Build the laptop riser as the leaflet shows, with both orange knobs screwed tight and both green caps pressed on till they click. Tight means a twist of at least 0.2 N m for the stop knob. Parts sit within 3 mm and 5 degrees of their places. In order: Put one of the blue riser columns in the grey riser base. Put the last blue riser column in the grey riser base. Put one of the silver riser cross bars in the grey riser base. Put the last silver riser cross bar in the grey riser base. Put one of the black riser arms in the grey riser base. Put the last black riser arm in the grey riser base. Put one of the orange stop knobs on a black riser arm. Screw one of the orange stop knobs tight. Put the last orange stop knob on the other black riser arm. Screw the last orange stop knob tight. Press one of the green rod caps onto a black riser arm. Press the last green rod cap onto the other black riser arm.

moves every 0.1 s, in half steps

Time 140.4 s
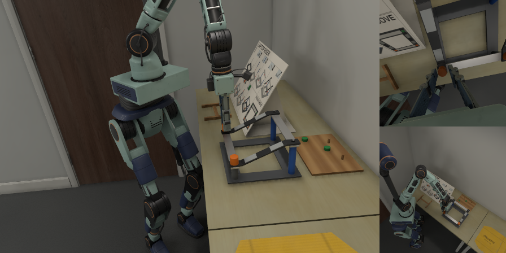C527 R518615475501600500511499401035e501479532

R498500501500402500500
R499500498498392501500
R500500500498392501500
R500500500500392500500
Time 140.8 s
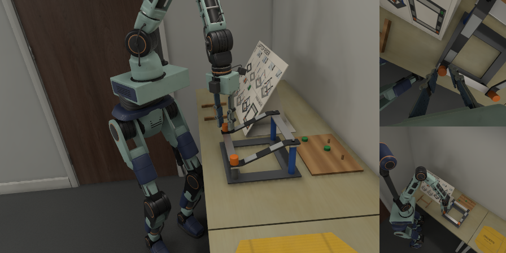C527 R518615475501600500577499436035e495476526

R500500500500390500500
R500500500500390500500e479494479
R498498501500392500500
R498498501500392500500
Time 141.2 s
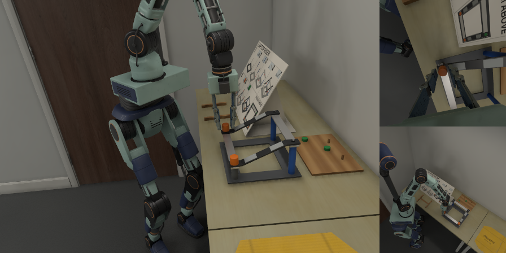C527 R518615475500600500599500512035e490475520

R500500500500392500500
R500502500500392500500
R500500500499392498500
R499498498499392498500
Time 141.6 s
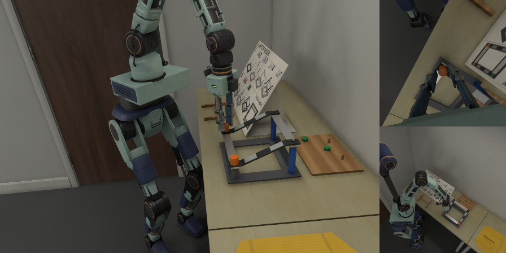C527 R518615475500600500559500581035e485474515

R498500501498394501500
R500500500498392501500
R500500500500392500500
R499500498500394500500
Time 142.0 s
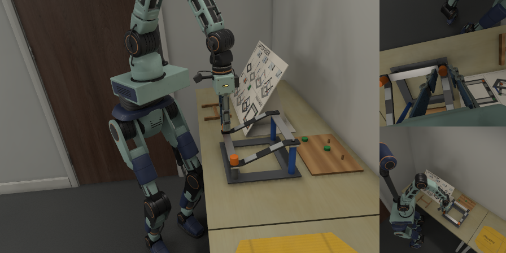C527 R517615475500600499482501598035e481473510

R500500500500392500500
R501500502500392500500
R500500500500394500500e484500482
R500502500500392500500
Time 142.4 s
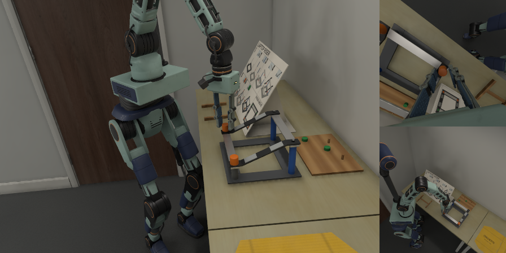C527 R518615475500600499422500563035e476473506

R500500500500416500464
R500500500499458498500
hold
R498500501500500500500
